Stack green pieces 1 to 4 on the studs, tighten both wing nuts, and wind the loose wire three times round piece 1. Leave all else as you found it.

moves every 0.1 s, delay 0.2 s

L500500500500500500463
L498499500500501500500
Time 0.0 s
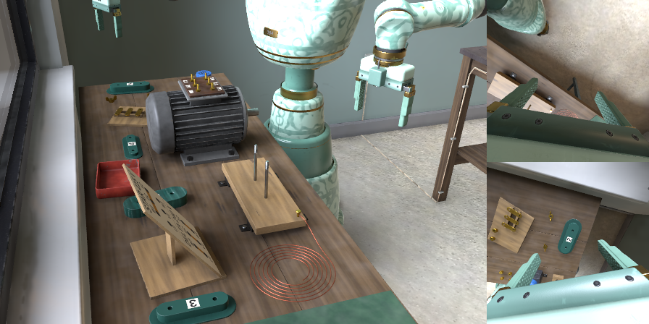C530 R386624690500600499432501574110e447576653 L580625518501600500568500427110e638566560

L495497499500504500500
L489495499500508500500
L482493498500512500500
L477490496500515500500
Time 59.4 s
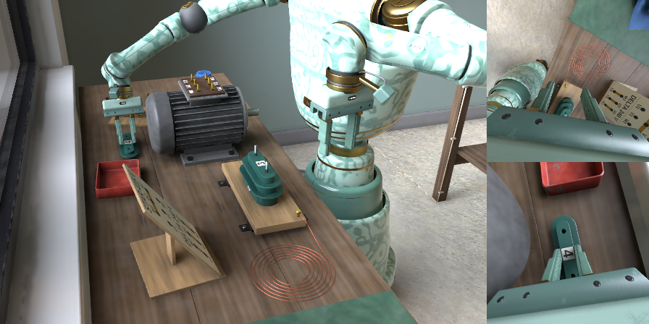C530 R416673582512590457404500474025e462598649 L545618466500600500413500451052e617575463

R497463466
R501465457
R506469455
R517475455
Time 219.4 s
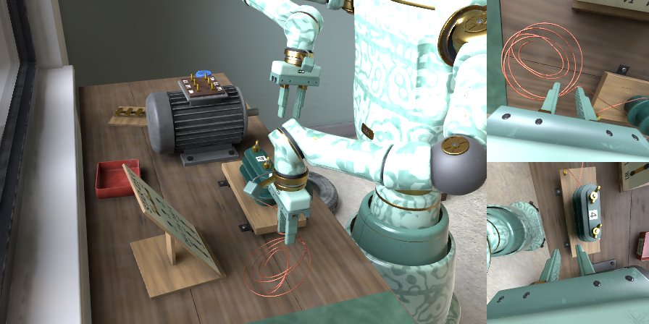C530 R529632535487598482408482465030e503563607 L523666459500600501477499597030e583599418

L506500500500508500500
L503500500500504500500
hold
hold
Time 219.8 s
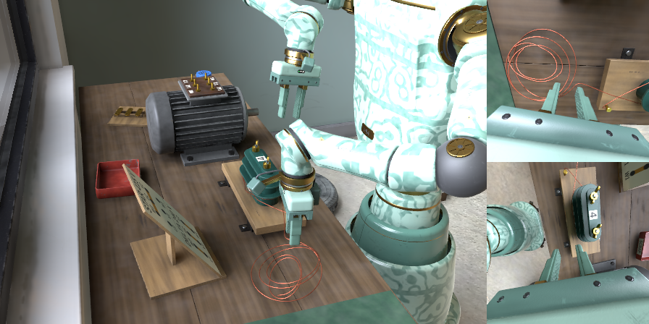C530 R529632535487598482408482466030e503563608 L526666459500600500492500600030e584599417

hold
hold
hold
hold
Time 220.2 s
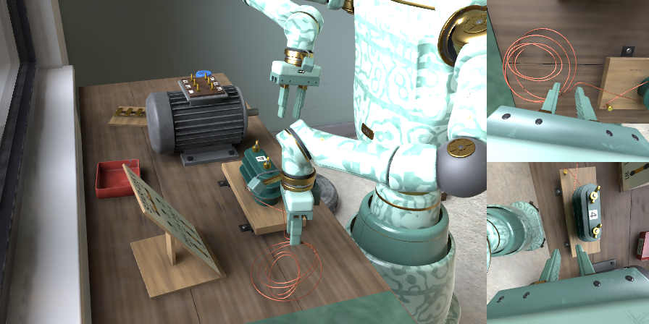C530 R529632535487598482408482466030e503563608 L526667459500600500493500600030e584599417

hold
hold
hold
hold
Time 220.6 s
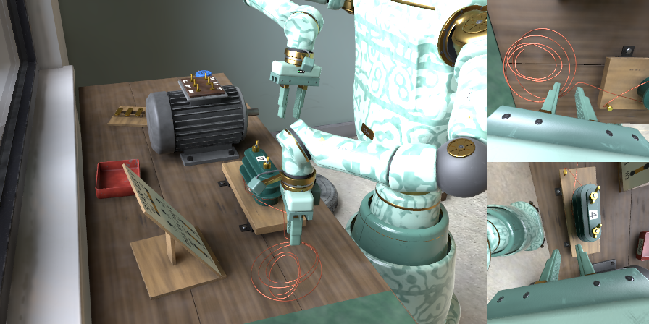C530 R529632535487598482408482466030e503563608 L526667460500600500493500600030e584599417

L498499499500498500528
L495499498500495500500
L490500496500490500500
L485500493500486500500
L484500493500485500500
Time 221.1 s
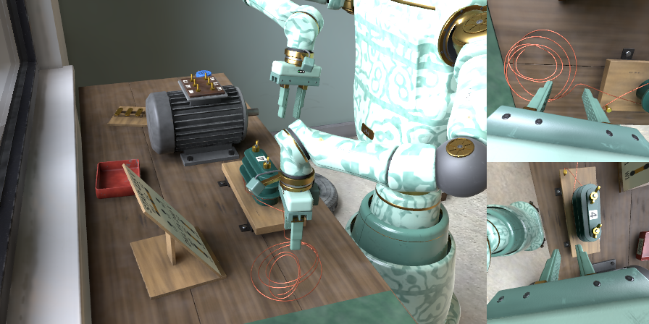C530 R529632535487598482408482466030e503563608 L525666459500600500487500599058e583599418

L485502494500486501500
L490508495500491501500
L495514498500495500500
L499517499
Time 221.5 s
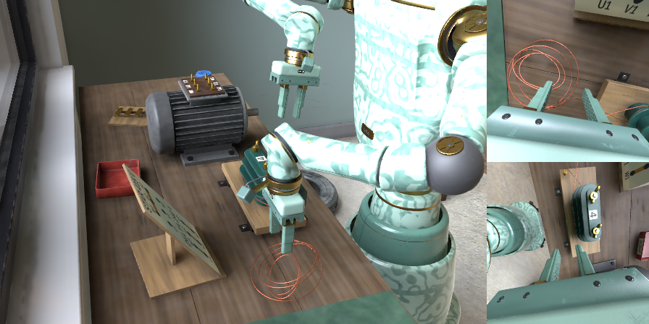C530 R529632535487598482408482466030e503563608 L518667456500600500467500594058e580600420

L500518500
L500516500
L500512500500499501500
L500506500
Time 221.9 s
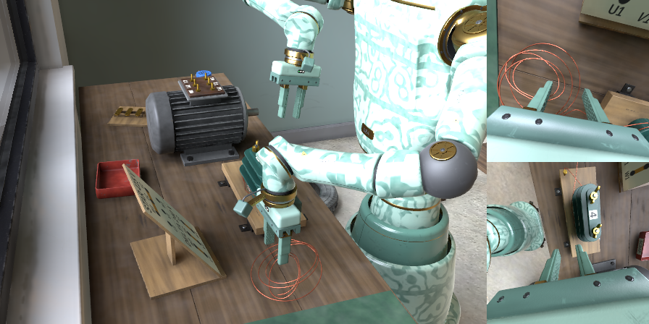C530 R529632535487598482408482466030e503563608 L517675456500600500464500593058e579604422

L500502500
hold
L501499500500500500460
L501499500500500500460
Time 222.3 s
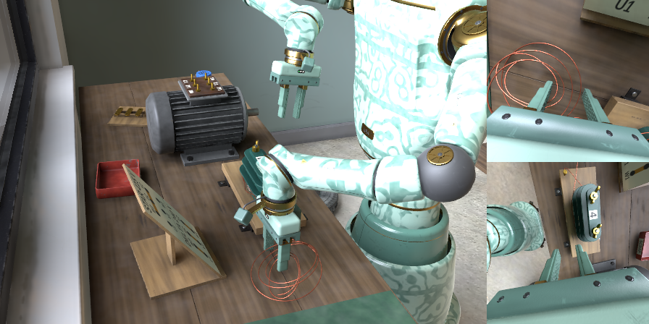C530 R529632535487598482408482466030e503563608 L517678456500600500464500593058e580604422

L500500500500500500460
L500500500500500500490
L500499500500500500492
L501499500500500500492
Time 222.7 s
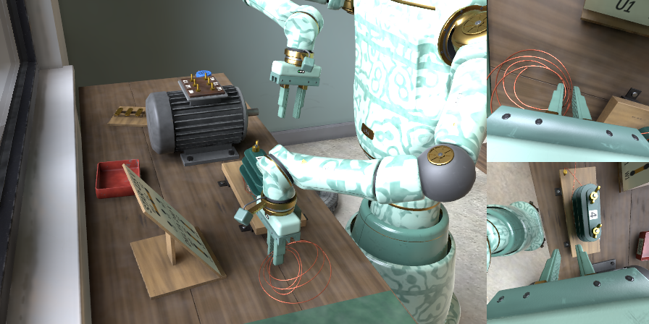C530 R529632535487598482408482466030e503563608 L517678456500600500464500593016e580605422

hold
L500500500499500500495
hold
L500499500500500500500
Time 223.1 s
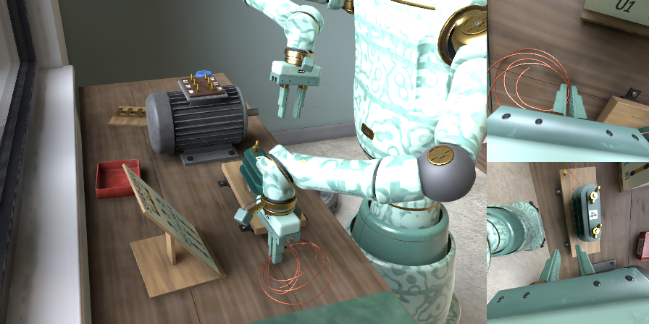C530 R529632535487598482408482466030e503563608 L517678456500600500464500593002e580604422

hold
hold
hold
hold
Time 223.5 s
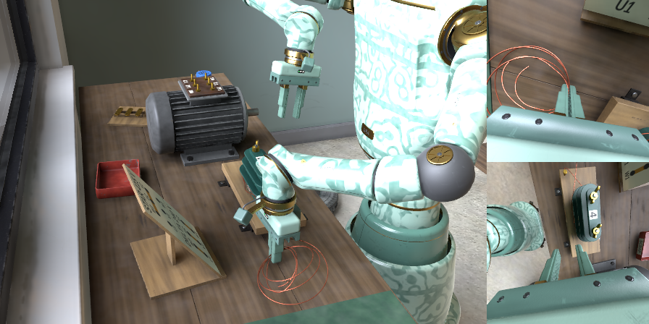C530 R529632535487598482408482466030e503563608 L517677456500600500464500593002e579604422

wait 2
R501499495499501500500 L499499499500497500500
R502499488499503499500 L497497498501494499500
R504499477498506498500 L493495496502489499500
R505498467497508497500 L490494494502484499500
R505498458496509496500 L489492494503482499500
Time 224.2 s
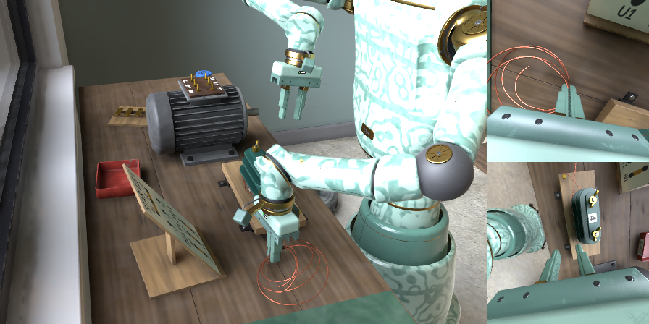C530 R529632530488597481406483470030e503562602 L516676455501600501455499589002e579604423

R505498453496511495500 L489491494503482499500
R504502452496511495500 L489491492503481498500
R501506453496510495500e505516466 L490491490503481498500
R497512457496508496500 L491490489503482497500
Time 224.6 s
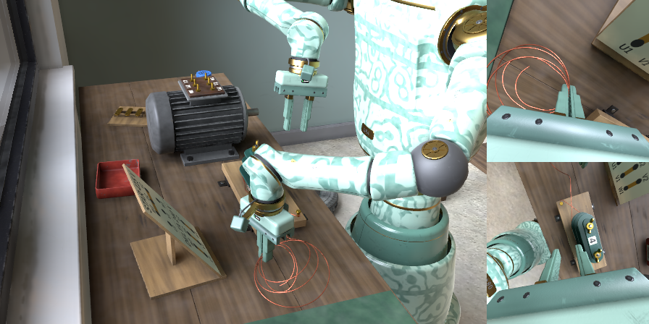C530 R531632510491597478402488486030e504564586 L511673452502600506432497574002e576602423

R494517461497507496500 L492490488503482497500
R492521463497506496500 L492490488504482497500
R490522464497505497500 L492490489504483497500
R489522467498504498500 L494492492503488498500
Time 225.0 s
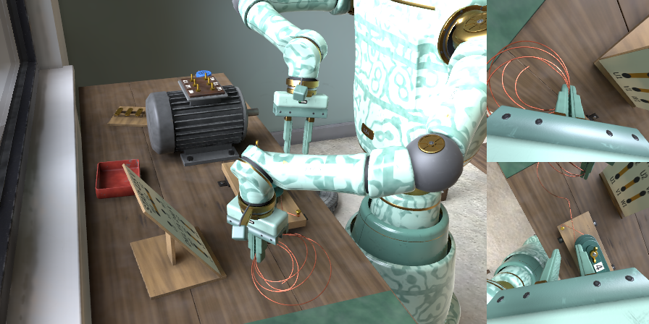C530 R529639493495597475400494497030e507573574 L507669447504599512415497552002e574600423

R490520470498504498500 L497495495502492499500
R493515478498503498500 L499497497
R496509486498502499500
R498504494
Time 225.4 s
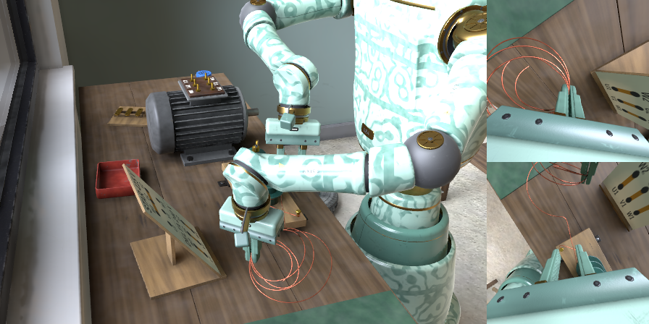C530 R525647480497596473400498503030e511581565 L505667444504599516408497540002e573599423

hold
hold
hold
hold
R499505498
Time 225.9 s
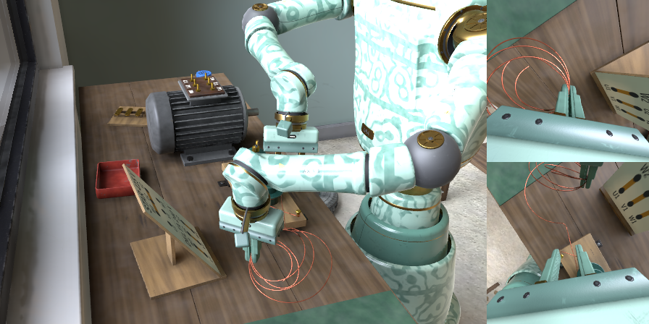C530 R524648479497596472400498503030e512582564 L505667444504599516409497540002e573599423

R499511494
R498518489500499500500
R497523487
R498523489500499501500
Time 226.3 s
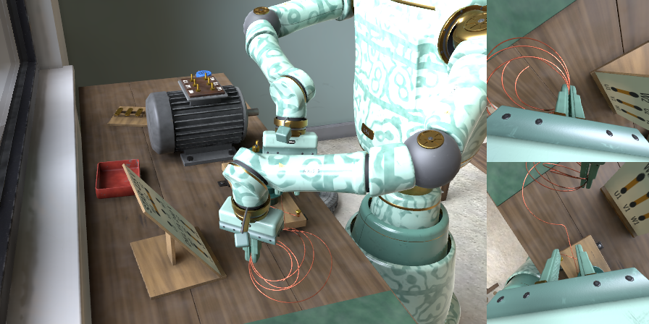C530 R523653476497596472400498503030e514586562 L505667444504599516409497540002e573599423

R499521492
R500520493
R500519494
R499516495
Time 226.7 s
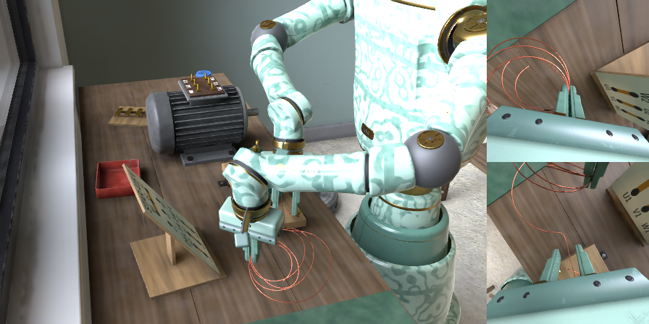C530 R523662472497596472400497502030e518592557 L505667444504599516409497540002e573599423

R500512496
R500506498
R501502500
hold
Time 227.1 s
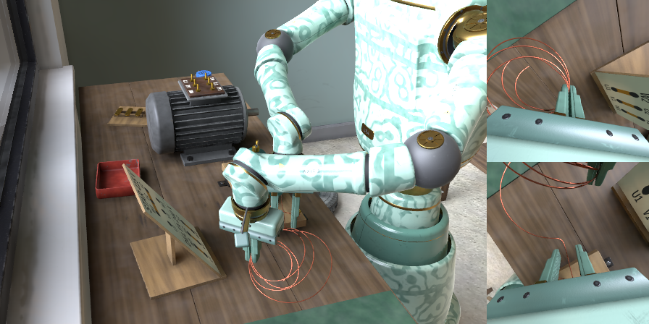C530 R522668470497596472400497502030e521596555 L505667444504599516409497540002e573599423

R500499501500500500470
R500499500
hold
hold
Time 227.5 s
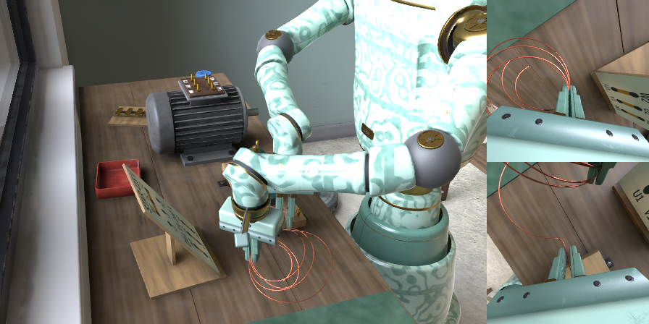C530 R522668470497596472400497502000e521596555 L505667444504599516409497540002e573599423

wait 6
R499500500500502499500 L501492497500499500500
R497501500501504499500 L502484493
R495501499501506498500 L504475489499499501500
R493502499501509498500 L506470486499498501500
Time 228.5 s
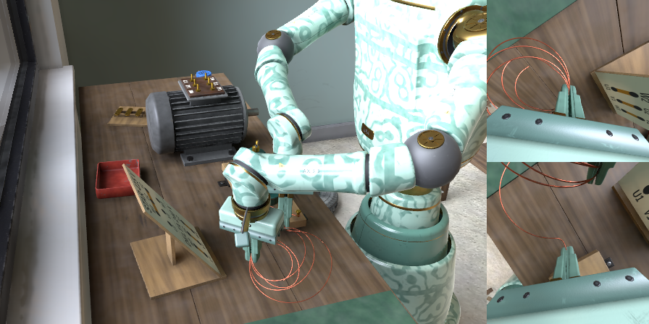C530 R522668470497596472400498504000e521596555 L505665443504599516408497540002e574597422

R490502500501511497500 L506466487500498501500
R488501501502512496500 L506465491500498501500
R486500502502514495500 L504466495499498501500
R485500502502516495500 L504468499499498501500
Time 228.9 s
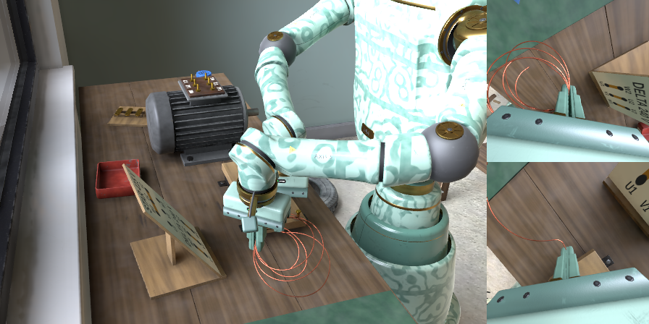C530 R518669470498597475402502518000e523597553 L507652438501599515407495538002e579590417

R483500504503516495500 L504471501500498501500
R483500506503516495500 L505474502500497502500
R482500508503516495500 L505477501500497502500
R481500511503516495500 L505479502500497501500
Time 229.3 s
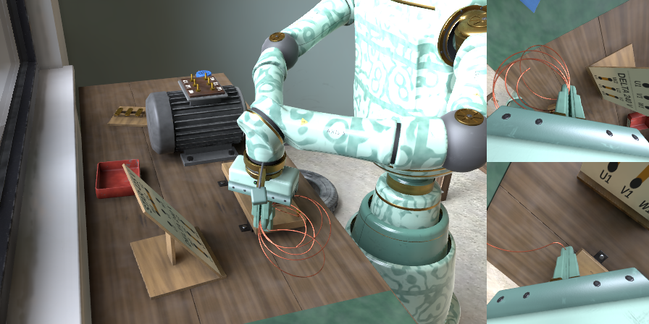C530 R511669471500598479409509540000e524596552 L509639437498599514406494535002e582585414

R480500514503516495500 L503480504500496500500
R479500517503515495500 L502482508500495499500
R480500520503513496500 L499486515500494499500
R482500523502512497500e486496514 L496489521500494499500
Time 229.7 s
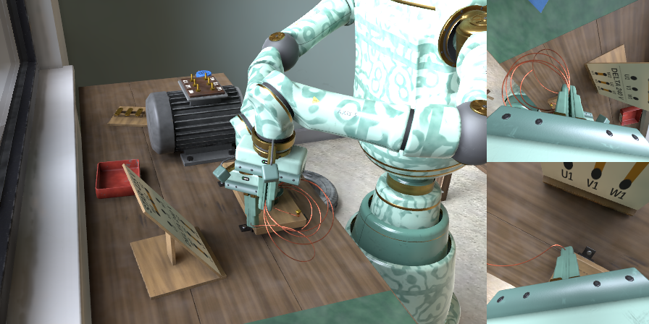C530 R503669476503598482421513560000e523596553 L510630438496599513405492529002e583581413

R485500525502510497500 L495491523501493499500
R489499526503509496500 L494492523501493499500
R493499526503508496500 L495494522501494499500
R496500526503508497500 L495495519500495499500
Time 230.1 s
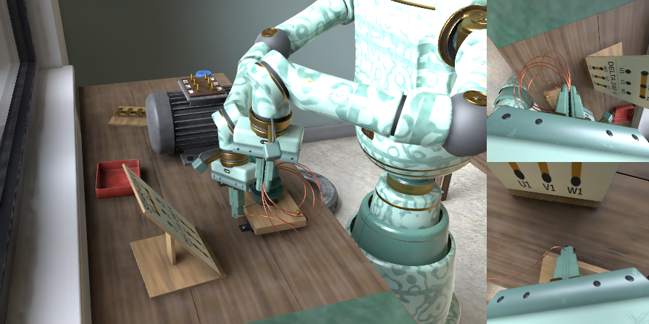C530 R496670486506599485434515573000e517595561 L509625447496599513402493519002e578578415

R499500526503509496500 L496495517500495499500
R501499524503509496500 L496496514500496499500
R502499518502507497500 L497497510
R503499513501505497500 L499498507501498500500
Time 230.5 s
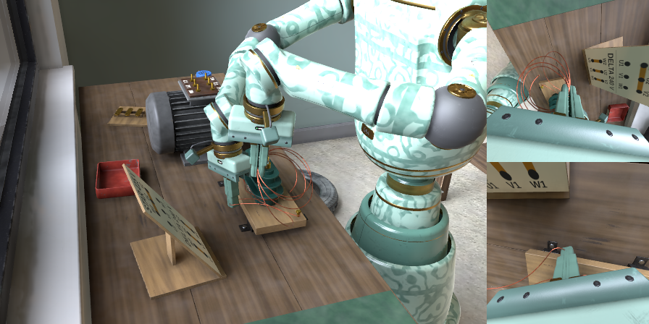C530 R495670497510599488445516582000e512595570 L506623455496599513401495512002e574577417

R502500508501503498500
L500499501500500500500
hold
hold
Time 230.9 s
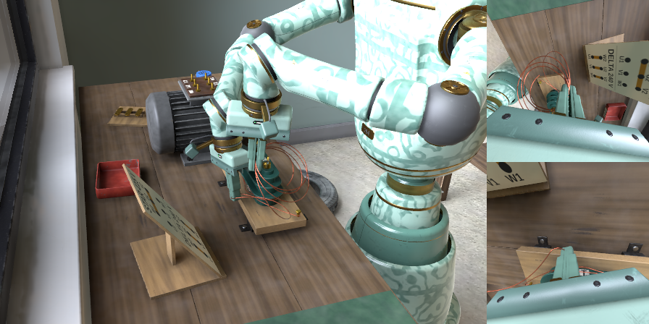C530 R496670501512599488451516586000e510595574 L506623457496599514401495509002e573577418

hold
R499499501500499501516
hold
hold
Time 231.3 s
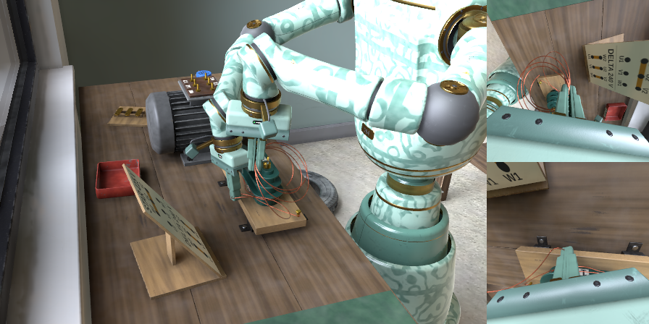C530 R496670501512599488451516586012e510595574 L506623457496599514401495510002e573577418

hold
hold
hold
R500497500
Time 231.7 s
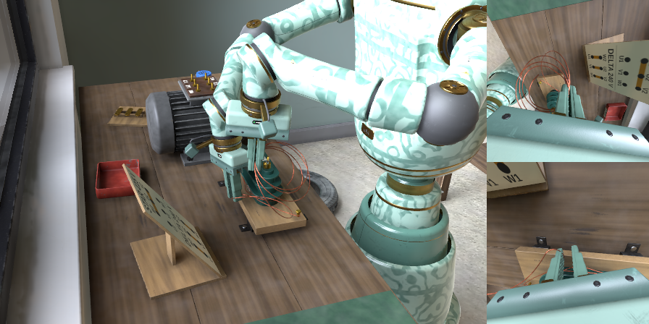C530 R496669501512599489451516585016e510594574 L506623457496599514401495510002e573577418

R499491501
R498482502500499500500
R497474503500498500500
R496472503500498500500
R496478503
